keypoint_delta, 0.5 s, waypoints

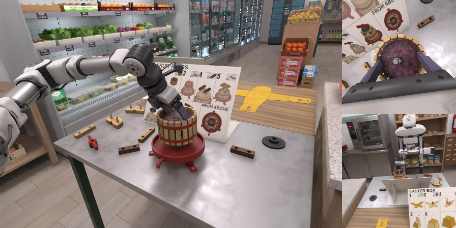R -4 284 592, 39 87 31, 61 0 -79, 97. Camera 449, -3 43 90, 100 7 0

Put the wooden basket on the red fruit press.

R499525499492500510508500490
